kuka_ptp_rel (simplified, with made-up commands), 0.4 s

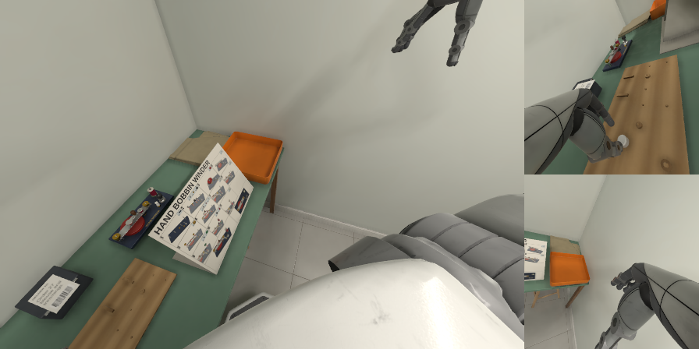R joints -28 92 75 112 101 -98 20, 382 -583 616, 0 0 -100, 100 0 0, 104, tips 9 -10 133, 25 112 135, 7 113 135, -11 113 131. L joints -49 60 -10 130 4 -32 49, 265 452 61, 1 0 -100, -100 2 -1, 18, tips 15 -27 134, 16 -75 136, 7 -47 80, -11 -43 72. Torso joints 840. Base. Camera 119 -36 736, 59 -29 -75, -45 -90 0

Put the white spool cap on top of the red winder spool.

R: PTP_REL {A1 0.02, A2 -0.09, A3 0.09, A4 0.03, A5 0.01, A6 -0.09, A7 -0.03}
L: PTP_REL {A1 0.65, A2 -1.09, A3 -0.88, A4 -1.37, A5 -0.40, A6 0.42, A7 -0.56}
L: GRIP(18.7)
